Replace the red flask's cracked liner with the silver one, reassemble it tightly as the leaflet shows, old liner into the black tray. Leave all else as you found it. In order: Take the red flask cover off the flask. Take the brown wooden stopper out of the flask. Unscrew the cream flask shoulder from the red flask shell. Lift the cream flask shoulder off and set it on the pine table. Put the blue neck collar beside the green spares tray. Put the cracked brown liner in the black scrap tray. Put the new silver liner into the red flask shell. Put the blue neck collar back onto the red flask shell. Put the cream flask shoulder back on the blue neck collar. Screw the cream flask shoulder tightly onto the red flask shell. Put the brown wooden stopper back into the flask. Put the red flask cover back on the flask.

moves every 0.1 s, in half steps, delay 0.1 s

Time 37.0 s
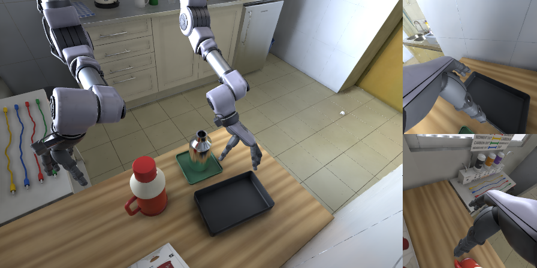C548 R424626320511595469411523539096t515488623i526605624m505606625r484606622l460602603e413579400 L542650354490591459402498520096t515512623i526395624m505394625r484394622l460398603e499577453

hold
R501484502497496499500 L510490493495500497500
R501460502491490499500 L526474481489498491500
R508440504488482495500 L542456472481496485500
R514428506487474492500 L549440463474496483500
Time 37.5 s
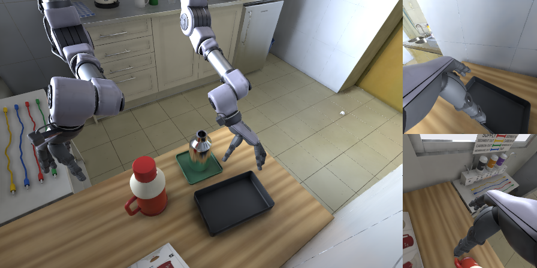C548 R425618321515593466409526531096t515488623i526605624m505606625r484606622l460602603e412580404 L548645350496588452402506518096t515512623i526395624m505394625r484394622l460398603e500576452

R523432505491468490500 L554430460471498480500
R530446503494466489500 L552426460470498478500
R537456499496466489500 L549422462469500481500
R539466496496466489500 L542420461469502482500
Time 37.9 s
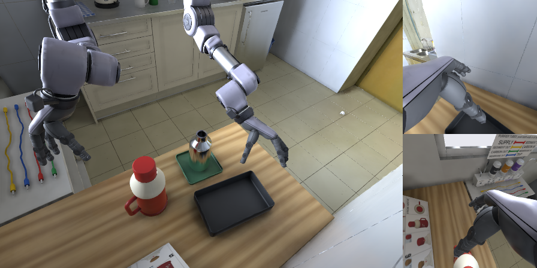C548 R431607321529589466406534509096t515488623i526605624m505606625r484606622l460602603e413581408 L558630342508577436404522515096t515512623i526395624m505394625r484394622l460398603e503576451

R544474494498464488500 L539416465469504481500
R546480494499466490500 L531414467469506481500
R548480493499466490500 L528412468469510482500
R550484493499466490500 L524410469470512484500
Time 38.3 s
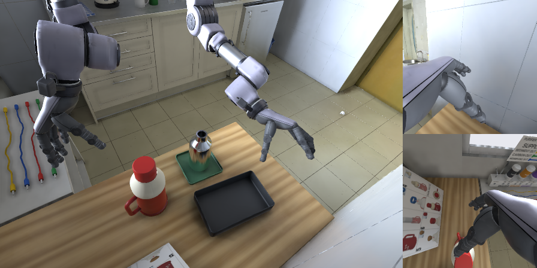C548 R441601321544586474410541484096t515488623i526605624m505606625r484606622l460602603e416580408 L566611334514558420408538512096t515512623i526395624m505394625r484394622l460398603e506574449

R552486492499466490500 L518410471470514484500
R554488491499464490500 L512408473470518484500
R556488491497466490500 L505410477472520484500
R556488493496466489500 L502410480474522485500
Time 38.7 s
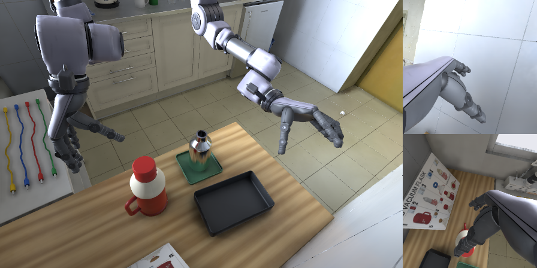C548 R453598319555582487421547461096t515488623i526605624m505606625r484606622l460602603e420579407 L570591327509538408415552513096t515512623i526395624m505394625r484394622l460398603e510573448

R554488493496468489500 L496418482477522486500e514492491
R549490495497472490500 L494428487482522489500e503494489
R549490495498472492500 L488430489486522488500
R554488493497470490500 L486430490488526487500
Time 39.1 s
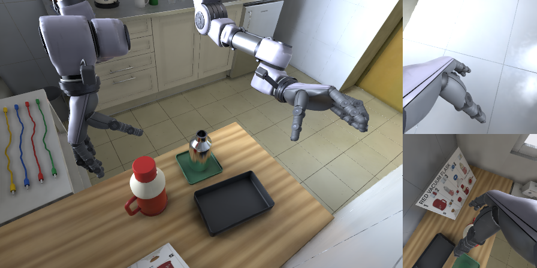C548 R465595319563578499435551443096t515488623i526605624m505606625r484606622l460602603e424577405 L568573324496523403424562518096t515512623i526395624m505394625r484394622l460398603e513571446

R559488494494468489500 L483430493488530489500
R561486495494466489500 L480428496490532488500
R562484497494468489500 L479436498496532489500
R565482498492468488500 L477442501501534489500
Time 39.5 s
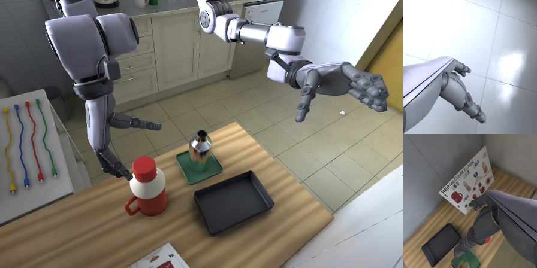C548 R478592318567573512455553428096t515488623i526605624m505606625r484606622l460602603e429575402 L563558322476517404435571528096t515512623i526395624m505394625r484394622l460398603e517569444

R565482498491468486500 L478450505505534490500
R567482500491466486500 L480458509512534490500
R567480500491468486500 L485464511518532490500
R568478502491468486500 L490472516523528493500
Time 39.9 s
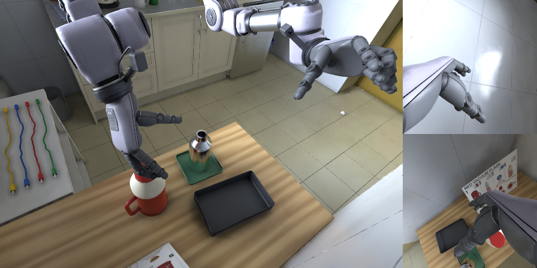C548 R493588319569568525480551416096t515488623i526605624m505606625r484606622l460602603e434572399 L558548324455525415450572548096t515512623i526395624m505394625r484394622l460398603e522566442

R564478503489470487500 L495480518527522493500
R564476505489470485500 L500484521532518494500
R567474506488470483500 L508486525534514495500
R567472506488470483500 L515488527535508497500
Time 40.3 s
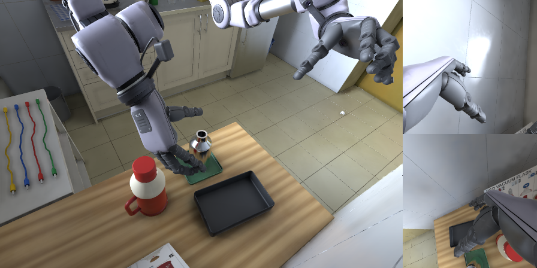C548 R509582320569562538509544411096t515488623i526605624m505606625r484606622l460602603e440568395 L557544329443547433463559572096t515512623i526395624m505394625r484394622l460398603e528561440

R568472508488472483500 L519492527535502499500
R568468510488472483500 L524492530535498499500
R568466510488472481500 L527492533535494499500
R567464512486474481500 L530492535536490501500
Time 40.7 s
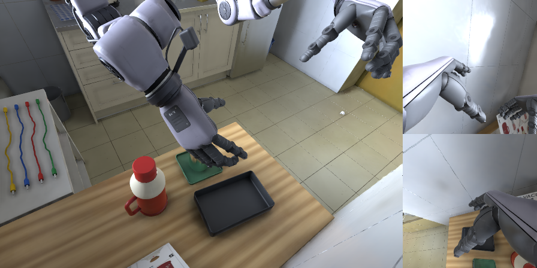C548 R522576322567558546531535412096t515488623i526605624m505606625r484606622l460602603e444564392 L561543336443561445463541583096t515512623i526395624m505394625r484394622l460398603e531558439

R567462514485474480500 L532490536534486502500
R570460516486474477500 L535488537532482502500
R566460515486476477500 L532488536530480503500
R566456517485478478500 L532488536528478504500
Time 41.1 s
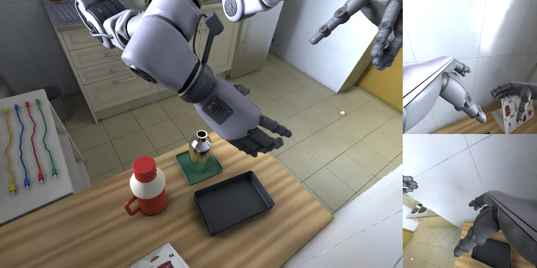C548 R539566326566552555555516418096t515488623i526605624m505606625r484606622l460602603e450557387 L569541345448574456450515585096t515512623i526395624m505394625r484394622l460398603e536554438

R565456519486480477500 L530486537527478504500
R554460519490484480500 L527486531520480504500
R535472512492490488500 L519492521513486502500
R519486507496494493500 L508496512
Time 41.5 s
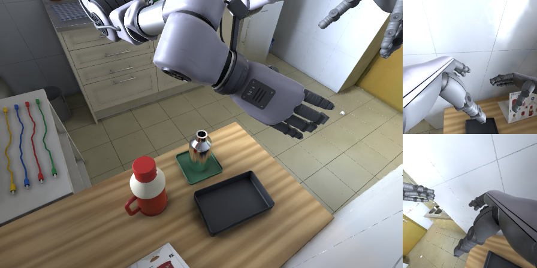C548 R550558330565548559566501425096t515488623i526605624m505606625r484606622l460602603e455551385 L575539352452578460437501578096t515512623i526395624m505394625r484394622l460398603e538552437

L503498503502498499500
hold
hold
B499500499
B494496493
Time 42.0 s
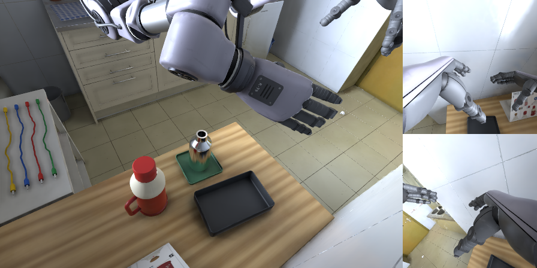C548 R551557331565547559567500426096t515488623i526605624m505606625r484606622l460602603e455550385 L576539353452579461437500577096t515512623i526395624m505394625r484394622l460398603e538552437

L498500501 B485489482
B473481468
B463474457
B455469448
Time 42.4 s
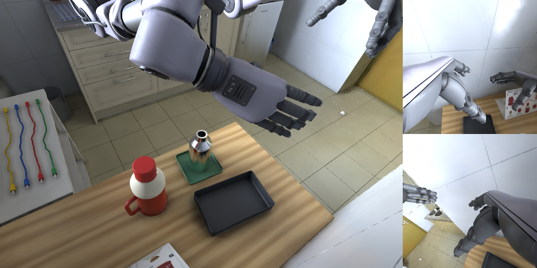C548 R533557327569547555562500421096t515488623i526605624m505606625r484606622l460602603e436550388 L559538347450579464442501582096t515512623i526395624m505394625r484394622l460398603e524552433

B451467443
L501500502500500500500 B448466440
L499502503 B450467443
B453469446
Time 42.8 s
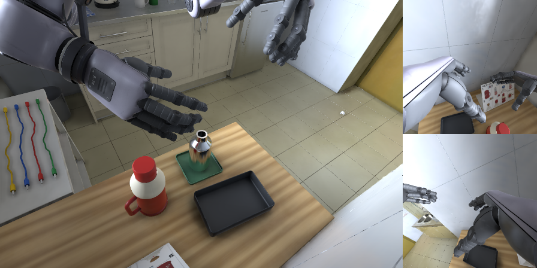C548 R490558323577547543549500413096t515488623i526605624m505606625r484606622l460602603e408550397 L519539339445579472455500590096t515512623i526395624m505394625r484394622l460398603e501552430

B461474454
B469479463
B480487476
B491494489
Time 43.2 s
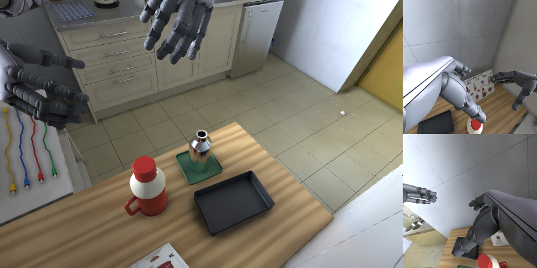C548 R450558326582547532536500407096t515488623i526605624m505606625r484606622l460602603e380551411 L481539338441579481469500595096t515512623i526395624m505394625r484394622l460398603e476552430

hold
hold
hold
hold
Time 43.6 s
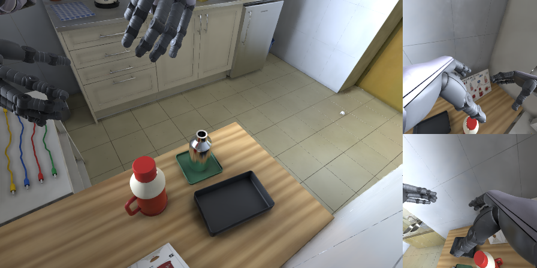C548 R446557327583547530534500406096t515488623i526605624m505606625r484606622l460602603e377550413 L477539338441579482470500596096t515512623i526395624m505394625r484394622l460398603e473552430

hold
hold
R500504500 L500502500
R500510500e500510500 L500508500e500510500
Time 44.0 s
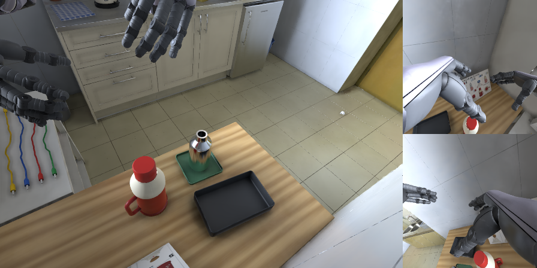C548 R446557327583547530534500406096t515488623i526605624m505606625r484606622l460602603e377550413 L476539338441579482470500596096t515512623i526395624m505394625r484394622l460398603e473552430

R500516500e500518500 L500518500e500518500
R500524500e500526500 L500524500e500524500
R500530500e500532500 L500530500e500532500
R500538500e500538500 L500538500e500538500
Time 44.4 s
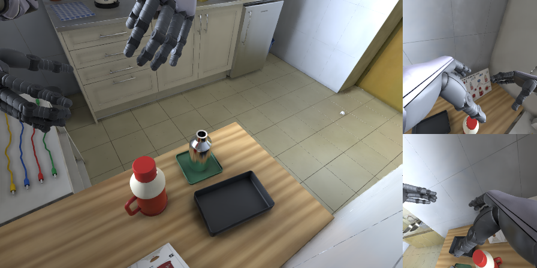C548 R446562327583547530534500406096t515488623i526605624m505606625r484606622l460602603e377554413 L476543338441579482470500596096t515512623i526395624m505394625r484394622l460398603e473555430

R500544500e500542500 L500544500e501542502
R500550500e498544501 L500550500e499546503
R500550500e498544501 L500550500e499546504
R500546500e500542500 L500546500e499544503
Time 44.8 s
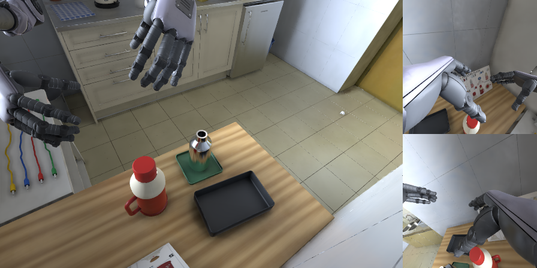C548 R446572327583547530534500406096t515488623i526605624m505606625r484606622l460602603e376563413 L476553338441579482471500596096t515512623i526395624m505394625r484394622l460398603e473564431

R500542500e500542500 L500542500e500542500
R500540500e500542500 L500540500e500542500
R500542500e500544500 L500542500e500542500
R500542500e500542500 L500542500e500542500
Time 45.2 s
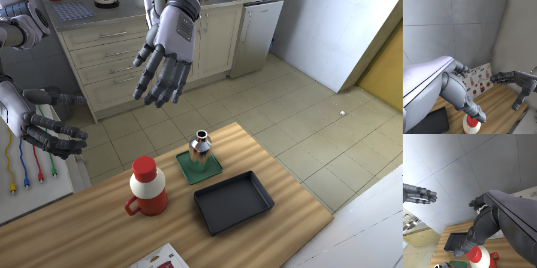C548 R446582327583547530534500406096t515488623i526605624m505606625r484606622l460602603e376572413 L476563338441579482471500596096t515512623i526395624m505394625r484394622l460398603e473574431

R500542500e500542500 L500542500e500542500
R500544500e500544500 L500544500e500544500
R501542502e500544500 L500542500e500542500
R500542500e500542500 L500542500e500542500
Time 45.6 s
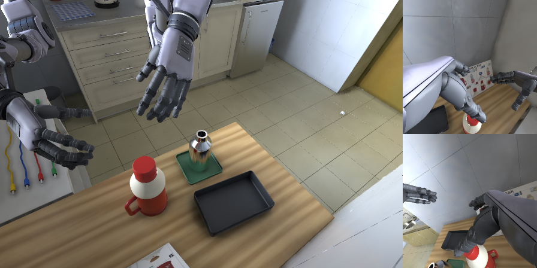C548 R446591327583547530534500406096t515488623i526605624m505606625r484606622l460602603e376581413 L476572338441579482471500596096t515512623i526395624m505394625r484394622l460398603e473583431

R500542500e500542500 L500540500e500542500
R500544500e500542500 L500544500e500544500
R500540500e500540500 L500542500e500542500
R500540500e500540500 L500540500e500540500
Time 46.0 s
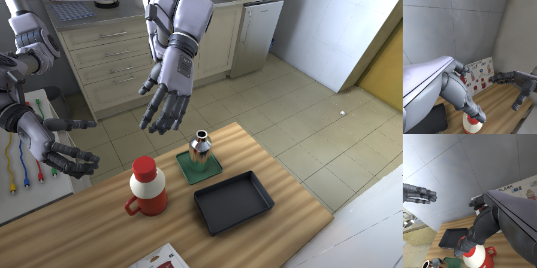C548 R446600327583547530534500406096t515488623i526605624m505606625r484606622l460602603e376591413 L476582338441579482471500596096t515512623i526395624m505394625r484394622l460398603e473592431

R500538500e500540500 L500538500e500540500
R500542500e500542500 L500542500e500542500
R500542500e500542500 L500542500e500542500
R500542500e500540500 L500540500e500540500
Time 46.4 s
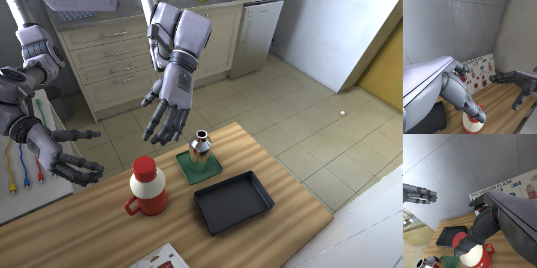C548 R446609327583547530534500406096t515488623i526605624m505606625r484606622l460602603e376600413 L476591338441579482471500596096t515512623i526395624m505394625r484394622l460398603e473601431

R500540500e500540500 L500540500e500540500
R500540500e500540500 L500540500e500540500
R500540500e500540500 L500540500e500540500
R500540500e500540500 L500540500e500540500
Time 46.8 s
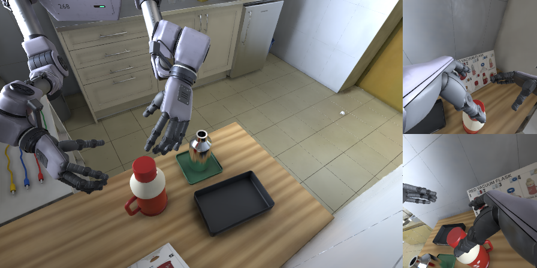C548 R446618327583547530534500406096t515488623i526605624m505606625r484606622l460602603e376609413 L476599338441579482471500596096t515512623i526395624m505394625r484394622l460398603e473610431

R500540500e500540500 L500540500e500542500
R500538500e500542500 L500540500e500540500
R500538500e500540500 L500538500e499540498
R500542500e500542500 L500542500e500542500
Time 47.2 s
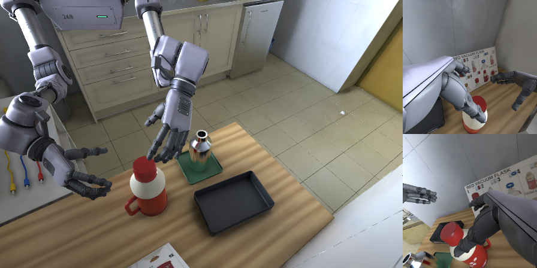C548 R446627327583547530534500406096t515488623i526605624m505606625r484606622l460602603e376617413 L476608338441579482471500596096t515512623i526395624m505394625r484394622l460398603e473619431

R500542500e500542500 L500540500e500542500
R500542500e500542500 L500542500e500542500
R500538500e500540500 L500540500e500540500
R500534500e500540500 L500536500e499538498
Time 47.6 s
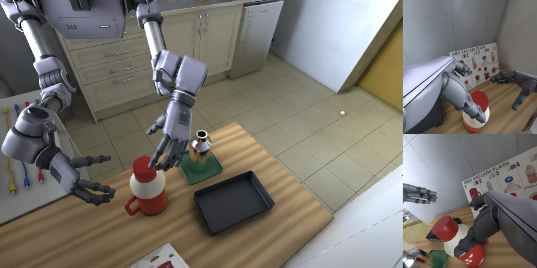C548 R446636327583547530534500406096t515488623i526605624m505606625r484606622l460602603e376627413 L476617338441579482471500596096t515512623i526395624m505394625r484394622l460398603e473628431

R500528500e502538499 L500528500e501534496
R500520500e502526499 L500520500e501524496
R500512500e500514500 L500512500e499514498
hold
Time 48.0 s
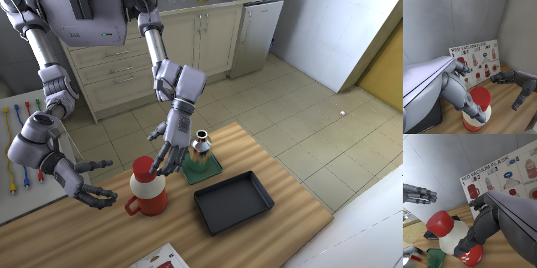C548 R446641327583547530534500406096t515488623i526605624m505606625r484606622l460602603e377634413 L476623338441579482470500596096t515512623i526395624m505394625r484394622l460398603e473635430

hold
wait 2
R500502500 Lr501508501l500501501
Lr503538496l504520506
Lr505563470l511551498
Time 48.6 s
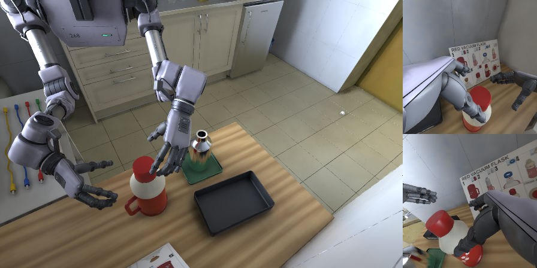C548 R446642327583547530534500406096t515488623i526605624m505606625r484606622l460602603e377635413 L476623338441579482471500596096t515512623i526395624m505394625r485406623l461403605e473636430

Lr504554450l512562471
Lr502529453l508542452
Lr500505472l503516462
Lr500500491l500501483
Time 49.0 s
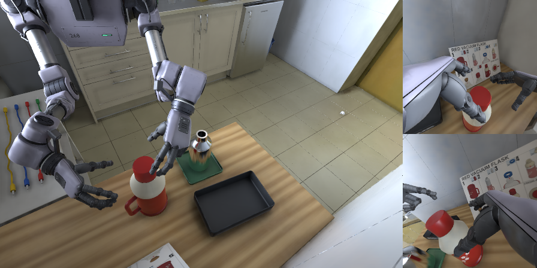C548 R446642327583547530534500406096t515488623i526605624m505606625r484606622l460602603e377635413 L476623338441579482470500596096t515512623i526395624m505394625r489461573l473464570e473636430

Lr500499496l500500495
Ll500499497
Rr501492501l500499501 Lr500500498l500499497
Rr503462496l504480506 Lr500500499
Rr505437470l511449498
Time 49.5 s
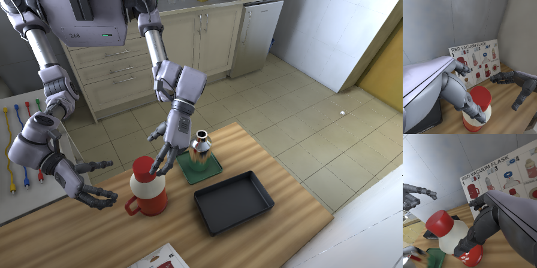C548 R446642327583547530534500406096t515488623i526605624m505606625r484601622l461601604e377635413 L476623338441579482470500596096t515512623i526395624m505394625r489460566l473463560e473636430

Rr504446450l512438471
Rr502472454l508458452
Rr500494475l503484462
Rl500499483
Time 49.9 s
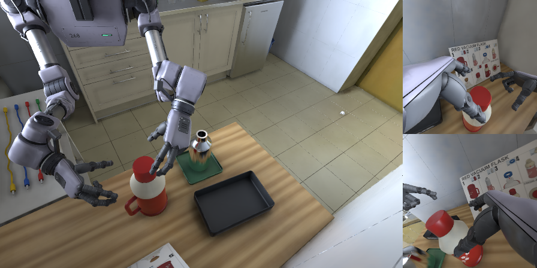C548 R446642327583547530534500406096t515488623i526605624m505606625r489540577l473537579e377635413 L476623338441579482470500596096t515512623i526395624m505394625r489460566l473463559e473636430

Rr500500495l500500495
R509506501501496497500r500501496l500501497 L491508499
R527514504503490495500l500501497 L477520493
R542522508503484491500 L467530489
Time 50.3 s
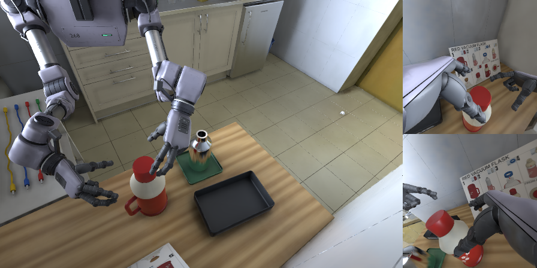C548 R446642327583546532535500407096t515488623i526605624m505606625r489539568l473536561e377634412 L476624338441579482470500596096t515512623i526395624m505394625r489460566l473463559e473636430

R554526512505480488500 L468534491
R555526514505482490500 L477536495
R549522516502488493500 L489536497
R541516516501494496500t500503501i500497501m500497500 L497534499t500497501i500503501m500503500
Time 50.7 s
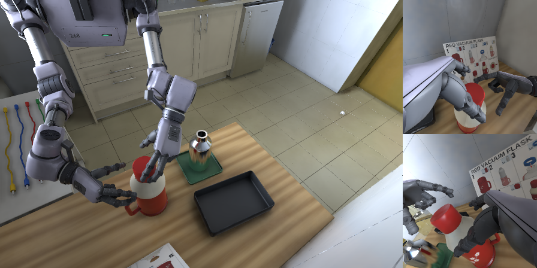C548 R457647330581539544548500412096t515488623i526605624m505606625r489540567l473537559e377627407 L470630336441579482471500596096t515512623i526395624m505394625r489460566l473463559e466640431

R535512516t500505501i500495501m500495500 L500530500t500493501i499507501m500507500
R525508513m500495500 L500522500t500490501i499510501m500510500
R512504505t500504501i500495500m500495500 L500512500t500489501i499510500m500511500
R504502501t500505500i500495500m500495500 L500504500t500495500i500504500m500505500
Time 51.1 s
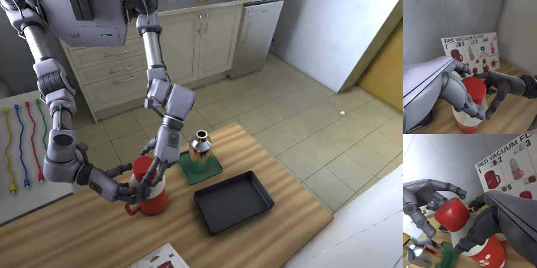C548 R464650333580537546550500413094t515492624i525601626m505602625r489540567l473537559e380624406 L469637336441579482471500596089t515505624i525402626m505400625r489460566l473463559e465642433

Rt500506500m500495500 Lt500496500i500504500m500505500
Ri500495500m500495500 L500500500t500497500i500501500m500501500
Rt500504500i500496500m500495500 Lt500491501i500504500m500505500r500500498l500499498
R500502500t500505500i500496500m500495500 Lt500499500i500501500m500502500r500500501l500499500
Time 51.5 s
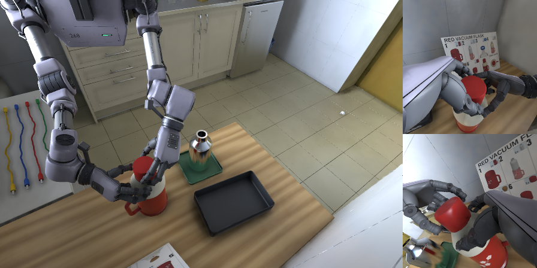C548 R465650333581537546550500413081t515499624i525594626m505596625r489540567l473537559e381623406 L469637336441579482470500596075t515498625i525408626m505407625r489460566l473463559e465642433

Rt500506500i500496500m500501500 Lt500496500i500501500m500503500r500500499
R499504503t500501500i500496500m500501500 Lt500503499m500499500r500500501l500500501
R499506503i500496500
R500506500i500496500
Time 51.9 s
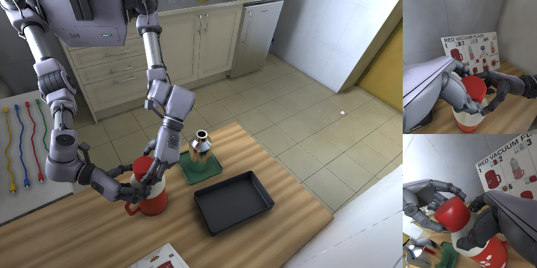C548 R465650334581537546550499413077t516501624i524589626m505597625r489540567l473537559e381624406 L469637336441579482470500596071t515495624i524409626m505410625r489460566l473462559e465642433

R500508500t499500500i500496500
Rt499502500i500501500
Rt498510501i500498500m500496500r500500498l500501499
Rr500500497l500501498
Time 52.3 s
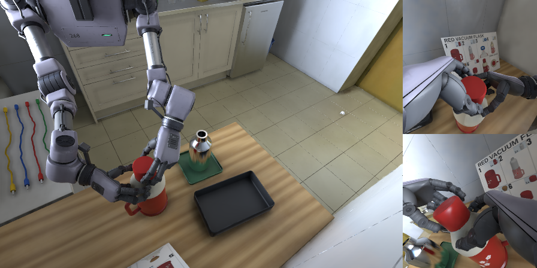C548 R465651333581537546550499413077t517500624i524588625m505597625r489540567l473537559e380623406 L469637336441579482470500596073t515498624i524409626m505409625r489460566l473462559e465642433

Ri500496500r500500497
Rr500500497l500500498
R501506502r500501498l500500498
Ri500497500m500496500r500501498
L501500502
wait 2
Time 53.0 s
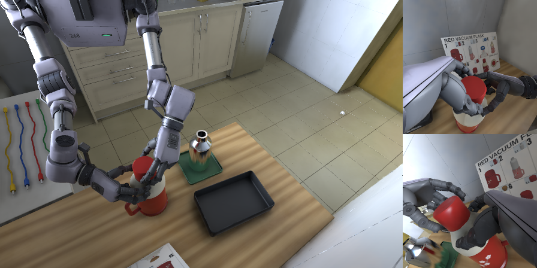C548 R465651333580537546550499413076t517501625i524587625m505596625r489541561l473538556e380623406 L469637336441579482470500596073t515498624i524409626m505409625r489460566l473462559e465642433

hold
Lt500495500i500502500m500504500
Lt500494500i500504500m500505500
Lt500494500m500505500
Lt500499500i500504500m500505500
Li500504500m500505500
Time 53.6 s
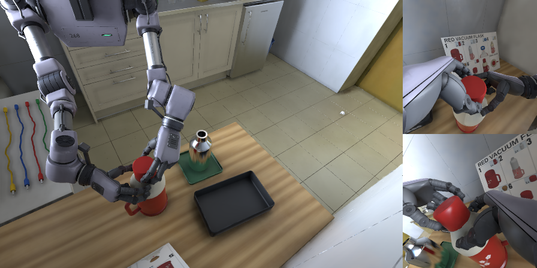C548 R465651333580537546550499413076t517501625i524587625m505596625r489541561l473538556e380623406 L469637336441579482471500596066t515494624i524413626m505413625r489460566l473462559e465642434

Rt497508500 Li500504500m500505500
Li500504500m500501500
Li500504500
Lt500498501i500499500
Lt500486500i500505500m500507499r500500499l500500499
Lt501474498i499511499m500512498r500500497l500500497
Lt502465494i499516498m500517496
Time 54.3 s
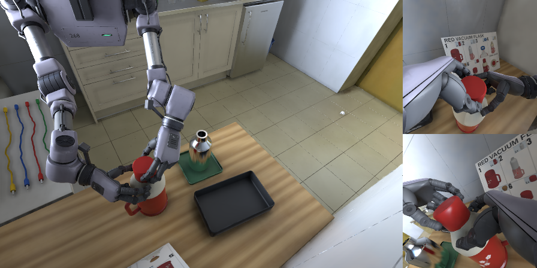C548 R465651333581537546550499413076t517501624i524587625m505596625r489541561l473538556e380623406 L469637336441579482471500596060t515493625i524417626m505417625r489460566l473462559e465642433

Lt502467494i499516498r500500497
L502496499t502466494i499516498m500517496r500500497l500500498
L502490499t502467494l500500498
L502488499r500500497l500500498
